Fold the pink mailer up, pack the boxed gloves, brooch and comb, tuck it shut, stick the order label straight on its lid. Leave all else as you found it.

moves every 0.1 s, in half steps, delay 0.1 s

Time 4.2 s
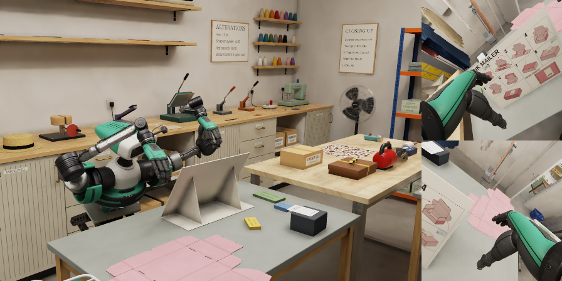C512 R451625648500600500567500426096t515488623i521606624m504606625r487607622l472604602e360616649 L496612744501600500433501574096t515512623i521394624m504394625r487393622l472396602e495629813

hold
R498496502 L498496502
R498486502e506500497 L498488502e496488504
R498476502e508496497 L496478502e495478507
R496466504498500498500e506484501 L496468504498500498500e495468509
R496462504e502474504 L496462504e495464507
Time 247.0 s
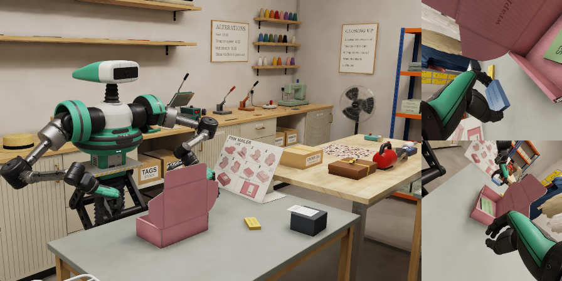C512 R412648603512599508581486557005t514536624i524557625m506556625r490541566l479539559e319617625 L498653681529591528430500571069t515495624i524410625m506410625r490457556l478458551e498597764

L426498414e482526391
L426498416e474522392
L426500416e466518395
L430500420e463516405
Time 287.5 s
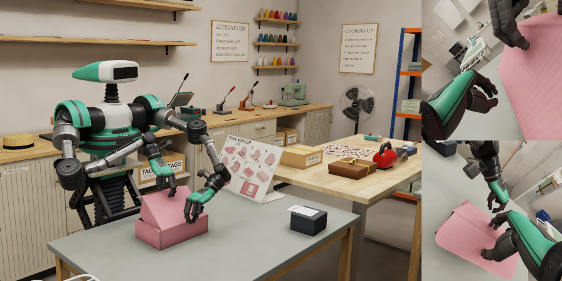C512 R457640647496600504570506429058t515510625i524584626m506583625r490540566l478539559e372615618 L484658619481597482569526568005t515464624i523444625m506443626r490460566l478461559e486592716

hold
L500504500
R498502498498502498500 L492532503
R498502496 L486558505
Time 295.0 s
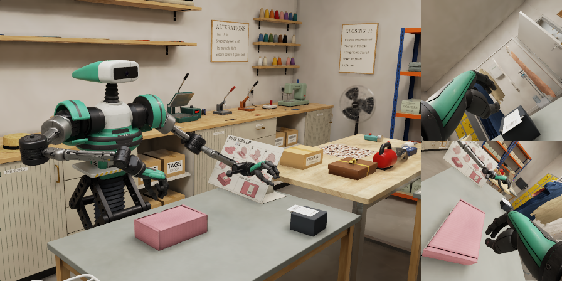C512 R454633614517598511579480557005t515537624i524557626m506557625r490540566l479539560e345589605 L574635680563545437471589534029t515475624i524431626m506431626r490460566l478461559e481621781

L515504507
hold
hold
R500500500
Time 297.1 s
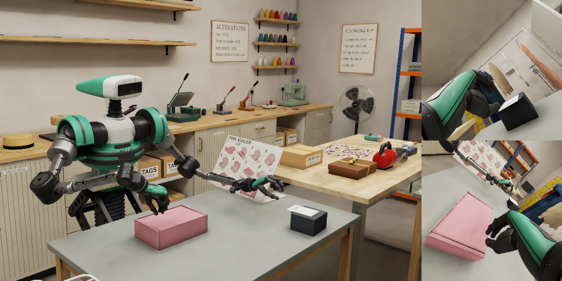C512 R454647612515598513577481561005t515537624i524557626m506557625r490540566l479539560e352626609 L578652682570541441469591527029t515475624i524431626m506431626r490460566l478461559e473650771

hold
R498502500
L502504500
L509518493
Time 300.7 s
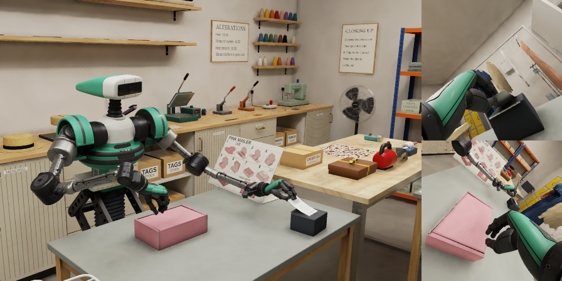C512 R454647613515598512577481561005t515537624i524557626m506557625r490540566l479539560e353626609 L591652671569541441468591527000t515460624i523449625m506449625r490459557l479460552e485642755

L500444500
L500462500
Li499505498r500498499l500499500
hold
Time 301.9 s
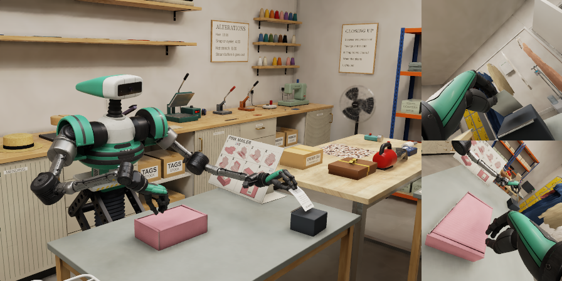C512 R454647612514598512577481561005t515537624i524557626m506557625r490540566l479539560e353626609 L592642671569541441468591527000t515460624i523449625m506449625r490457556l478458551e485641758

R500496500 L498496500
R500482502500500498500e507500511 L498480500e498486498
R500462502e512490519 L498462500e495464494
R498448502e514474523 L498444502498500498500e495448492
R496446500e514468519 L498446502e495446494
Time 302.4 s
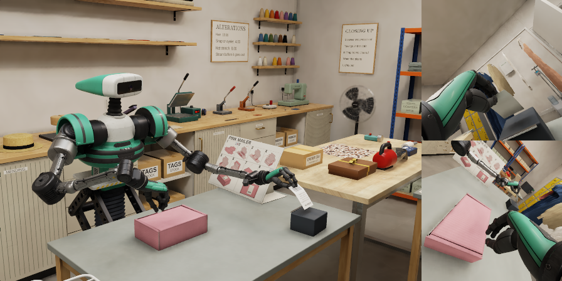C512 R454643612515598513576480561005t515537624i524557626m506557625r490540566l479539560e354626611 L592638671569541441469591526000t515460624i523449625m506449625r490457556l478458551e485638758

R498450500e514468517 L500452500e497448494
R502462500e514470517 L500464498e497452492
R502476500e510472519 L500478498502500502500e495454490
R500494500e507488515 L500494500e495472492
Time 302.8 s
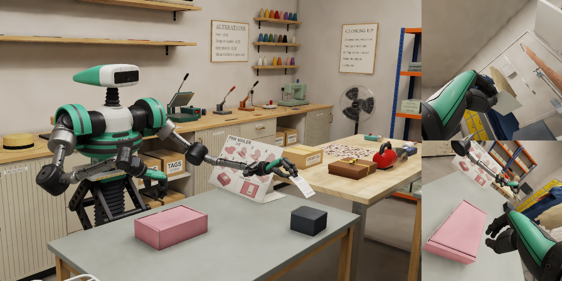C512 R454632613515598512576480561005t515537624i524557626m506557625r490540566l479539560e357619615 L591627671570540441469592526000t515460624i523449625m506449625r490457556l478458551e484627757

Re505500508 Le500492496
L500506500
R502496500
hold
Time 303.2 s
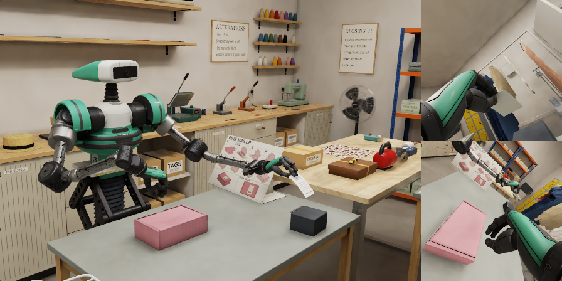C512 R454632613515598513576480561005t515537624i524557626m506557625r490540566l479539560e357618617 L591627671569541441468591527000t515460624i523449625m506449625r490457556l478458551e484624756

hold
hold
Le509488511
Le516482517
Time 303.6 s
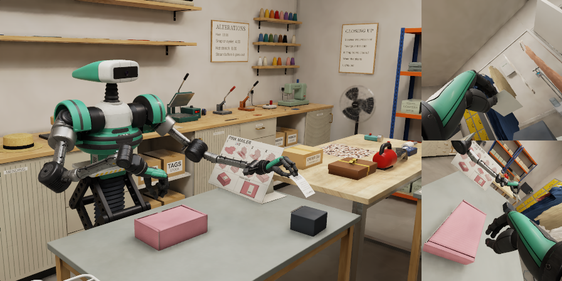C512 R454632613515598512576480561005t515537624i524557626m506557625r490540566l479539560e358618617 L591627671569541441468591526000t515460624i523449625m506449625r490457556l478458551e484624756

L502498502e516480517
L500500502e513482515
L500498502e513480515
Li499504499m499506497e515478515
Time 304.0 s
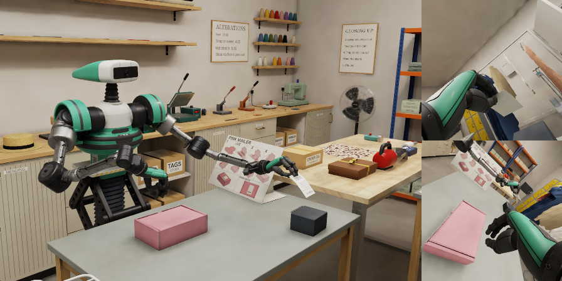C512 R454632613515598512576480561005t515537624i524557626m506557625r490540566l479539560e358618617 L592627671569541441468591526000t515460624i523449625m506449625r490457556l478458551e487620759

Le515476513
R500500500 L484500497e506488520
R500504500 L445506489e479526532
R498510502 L408510480500502500500
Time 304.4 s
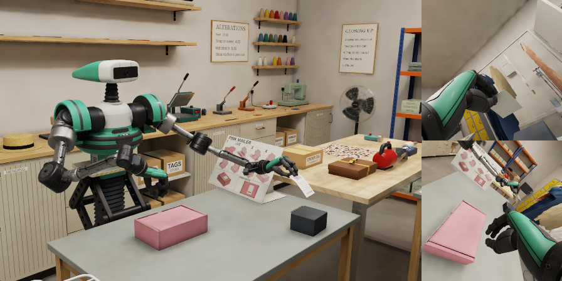C512 R454632612515598512576480561005t515537624i524557626m506557625r490540566l479539560e358618617 L590627670569541441469591526000t515460624i524449626m506449625r490457556l478458551e489616762

R498510502 L394510478500504500500
R498508500 L394506478
R498510500 L394508478e433562514
R500510500 L394508480500502500500e439548516
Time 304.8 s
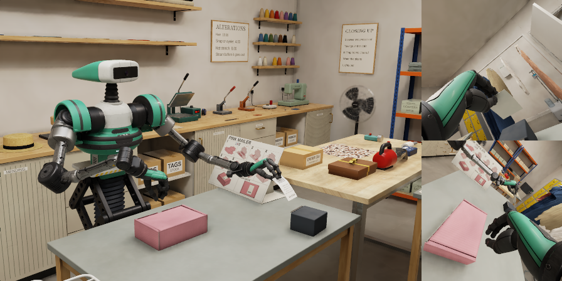C512 R454634613515598512576480561005t515537624i524557626m506557625r490540566l479539560e357619618 L570629666568541440469591527000t515460624i524449626m506449625r490457556l478458551e477629768

R500510502 L394508480
R500510502 L394508478498504498500
R498510502 L394510478
R498510500 L394508478500502500500
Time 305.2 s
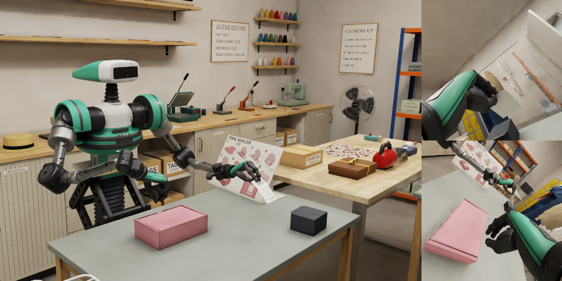C512 R454636613515598512576480561005t515537624i524557626m506557625r490540566l479539560e357620618 L548631662567541438470591528000t515460624i524449626m506449625r490457556l478458551e466638772

R498510500 L394508478500502500500t500491497m500504497
R500510500 L394508478500504500500
R500510502 L396510477
R500510502 L396508477500504500500
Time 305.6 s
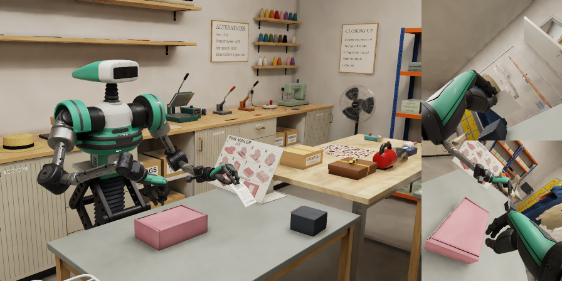C512 R454638613515598512576480561005t515537624i524557626m506557625r490540566l479539560e356620619 L526633658566541437470591528000t515460624i524449626m506449625r490457556l478458551e457642774

R498510502 L396508477
R498510500 L394508478
R498510500 L394510478498504500500
R500510500 L394510480
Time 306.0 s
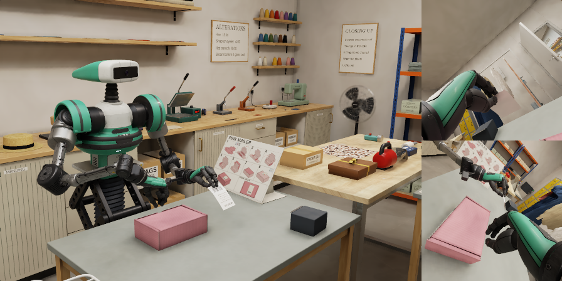C512 R453641613515598512576480561005t515537624i524557626m506557625r490540566l479539560e355621619 L504635653566541437471591529000t515460624i524449626m506449625r490457556l478458551e447646774

R500510502 L396510479500504500500
R500508502 L396508479e463510489
R498508502 L396508477500504500500e465508487
R498510500 L394508478
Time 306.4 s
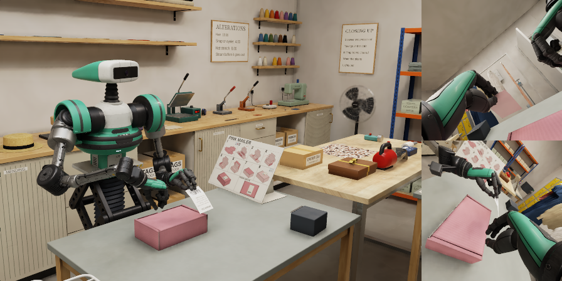C512 R453643613515598512576480561005t515537624i524557626m506557625r490540566l479539560e355622620 L481637648564541435472591529000t515460624i524449626m506449625r490457556l478458551e438648772

R500510500 L394510480
R500510500502500498500 L410508484500502498500
L451504490
R500500502500500500500 L486500495500502500500
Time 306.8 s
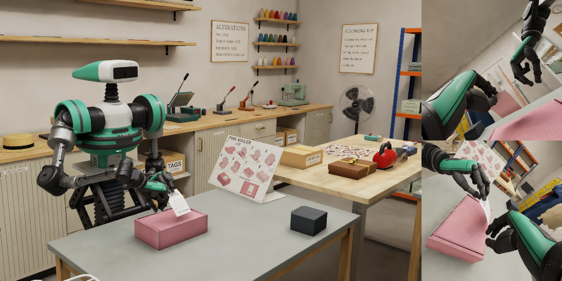C512 R453645614516598513576480561005t515537624i524557626m506557625r490540566l479539560e355623620 L460639644563540434472591529000t515460624i524449626m506449625r490457556l478458551e428650769

hold
hold
hold
L506516499498508502500
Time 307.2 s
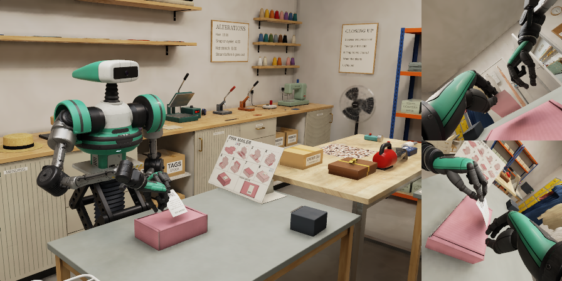C512 R453645614516598513576480561005t515537624i524557626m506557625r490540566l479539560e355623620 L458639644563540434472591530000t515460624i524449626m506449625r490457556l478458551e428650769

L512532499498514502500
L510532501
L504524502
L493524507498500498500
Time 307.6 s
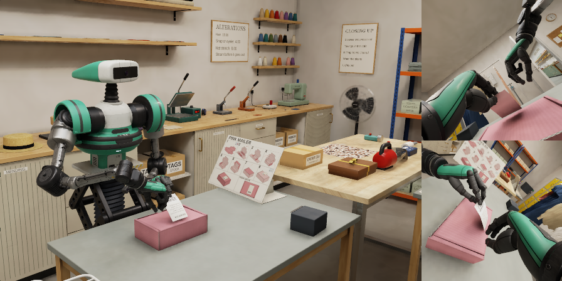C512 R453645614516598513576480561005t515537624i524557626m506557625r490540566l479539560e355623620 L460644643558540430473591530000t515460624i524449626m506449625r490457556l478458551e432649771

L487528513496500496500
L485532515496500496500
R500500500 L489532513496500496500t500492497i499505497m500504498
L491528511496500496500
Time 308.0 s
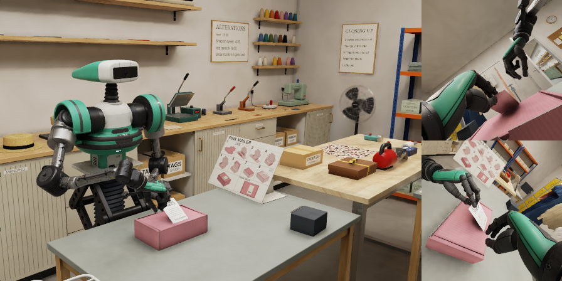C512 R453645614516598513576480561005t515537624i524557626m506557625r490540566l479539560e355623620 L458650645559538429475593528000t515460624i524449626m506449625r490457556l478458551e434649772

L493524507496500496500
L494522505
L498516502498500498500
L500508502
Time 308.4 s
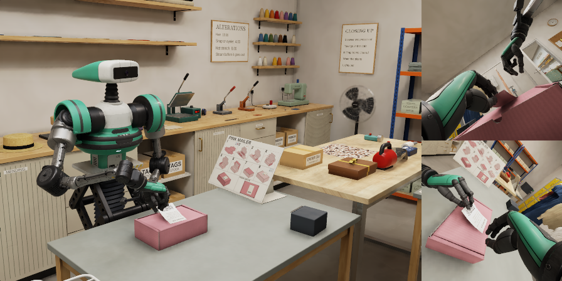C512 R453645614516598513576480561005t515537624i524557626m506557625r490540566l479539560e355623620 L456655647560534428477594526000t515460623i524449625m507449625r490457556l478458551e435649772

hold
L500500500
hold
hold
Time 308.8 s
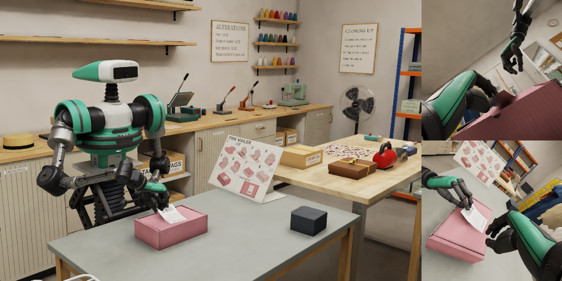C512 R453645614516598513576480561005t515537624i524557626m506557625r490540566l479539560e355623620 L456656647560534427478594525000t515460623i524449625m507448625r490457556l478458551e435649772

L500500500500496500500
L498500498500492500500
L496500498500490500500
L496498498500490500500e491502487
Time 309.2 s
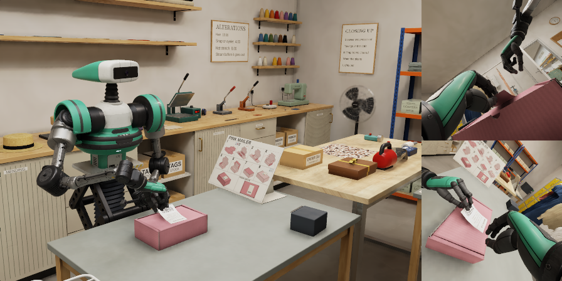C512 R453645614516598513576480561005t515537624i524557626m506557625r490540566l479539560e355623620 L456656647562534429477594525000t515460623i524449625m507448625r490457556l478458551e434649771

L498500498500490500500e493502487
L500498496500492500500e489502489
hold
hold
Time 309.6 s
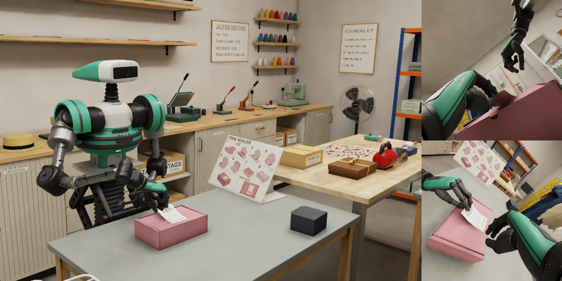C512 R453645614516598513576480561005t515537624i524557626m506557625r490540566l479539560e355623620 L456656647567534433475594523000t515460623i524449625m507448625r490457556l478458551e431649768

L498500500
hold
R504500504
R526510526496500504500
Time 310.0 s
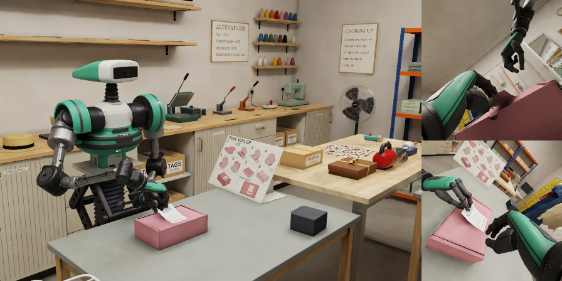C512 R453645614516598513576480561005t515537624i524557626m506557625r490540566l479539560e355623620 L456656647567534434475594523000t515460623i524449625m507448625r490457556l478458551e431649768

R549522548493500509500
R562526561489500511500 Li499504499m499505498
R564526560489500511500
R555530555491500511500
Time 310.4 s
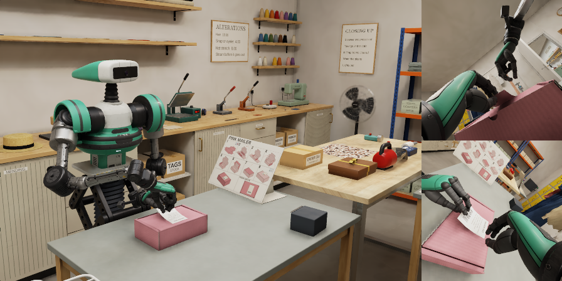C512 R461649622510599509577486562005t515537624i524557626m506557625r490540566l479539560e362623622 L456656646567534434475594523000t515460623i524449625m506448625r490457556l478458551e431649768

R544534544493500507500
R526538526
R511540511498500502500
R500528504
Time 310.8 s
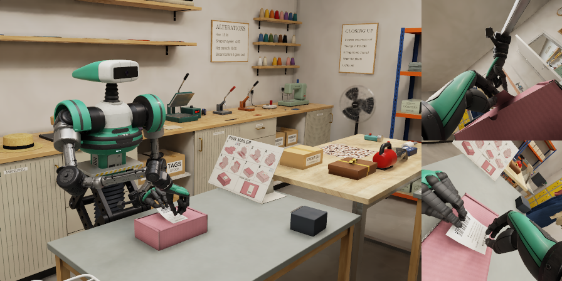C512 R471656631505600504578494563005t515537624i524557626m506557625r490540566l479539560e371624626 L456656647567534434475594523000t515460623i524449625m506449625r490457556l478458551e431649768

hold
hold
hold
hold
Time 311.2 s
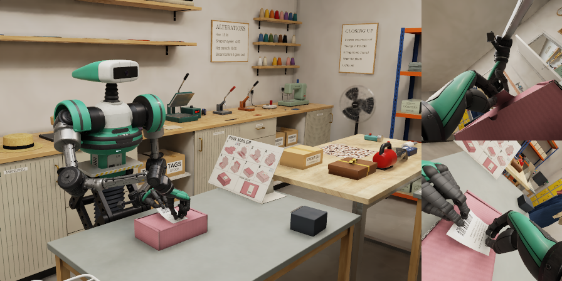C512 R471660631504600504578495563005t515537624i524557626m506557625r490540566l479539560e371625626 L456656646567534434475594523000t515460623i524449625m506449625r490457556l478458551e431649768

R500502500
R500508500
R500514500
R500514500
R500516500
